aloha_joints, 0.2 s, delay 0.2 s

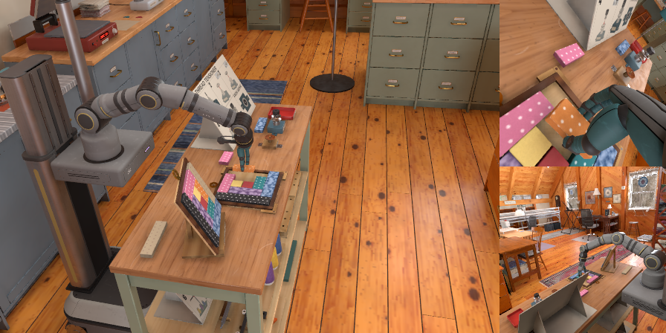R joints 3 60 15 59 10 62 -96, 571 97 846, 2 -25 -97, -9 96 -25, 35, tips 13 14 105, 17 61 105, 4 62 105. Torso joints 549. Base. Camera 982 -1286 1796, -23 80 -55, 97 24 -5
[0.060, 1.056, 0.266, 1.031, 0.179, 1.086, -1.678, 0.43, 0.013, 0.014, 0.105, 0.017, 0.061, 0.105, 0.004, 0.062, 0.105, 0.549, 0.000, 0.000, 0.000]

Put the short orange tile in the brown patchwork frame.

[0.051, 1.083, 0.243, 1.029, 0.185, 1.027, -1.608, 0.25, 0.014, 0.028, 0.101, 0.017, 0.053, 0.103, 0.004, 0.057, 0.104, 0.549, 0.000, 0.000, 0.000]
